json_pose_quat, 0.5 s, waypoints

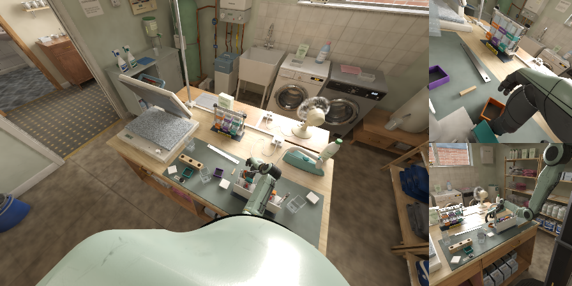R 621 100 66, -8 15 -99, 88 48 0, 78, tips 19 8 149, 30 105 150, 8 105 150, -14 49 80. Base. Camera 95 40 944, 54 33 -78, 53 -85 0
{"arm": {"position": [0.621, 0.100, 0.066], "rotation": [0.073, -0.510, -0.856, -0.045], "gripper": 0.078, "thumb": [0.019, 0.008, 0.149], "index": [0.030, 0.105, 0.150], "middle": [0.008, 0.105, 0.150], "ring": [-0.014, 0.049, 0.080]}, "base": [0.000, 0.000, 0.000]}

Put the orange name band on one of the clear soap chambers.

{"arm": {"position": [0.621, 0.103, 0.036], "gripper": 0.079, "middle": [0.008, 0.104, 0.150], "ring": [-0.013, 0.049, 0.080]}}
